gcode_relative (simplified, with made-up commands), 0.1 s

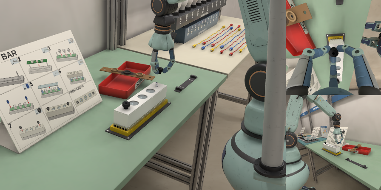R 388 -103 139, 1 -1 -100, -83 56 -1, 19, tips 0 -17 146, 16 9 146, -15 9 146. Base. Camera -145 1024 647, 42 -79 -45, -87 -49 5

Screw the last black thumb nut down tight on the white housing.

G91 G1 X-3.9 Y9.7 Z-4.8 A0.0 B0.0 C1.8 S4.8
